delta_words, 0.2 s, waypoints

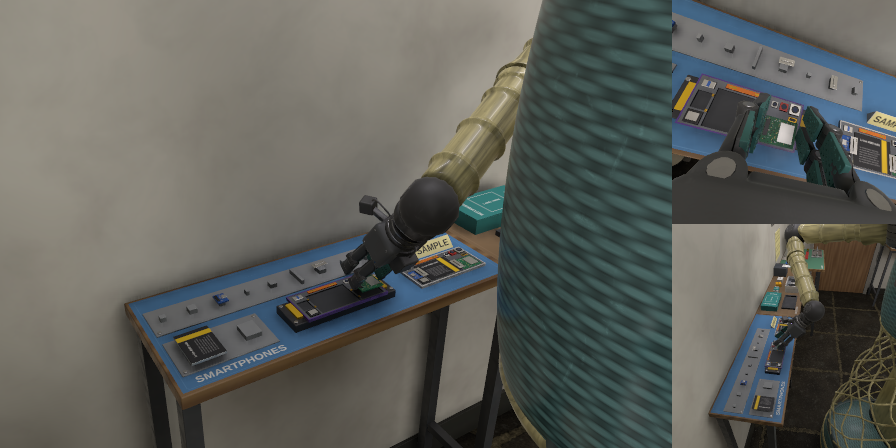R 66 570 942, -34 78 52, 83 -1 56, 45. Camera 636, 1 46 89, 100 -2 0

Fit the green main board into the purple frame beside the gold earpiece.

R right 1 down 5 away 1 cw 1 close 5
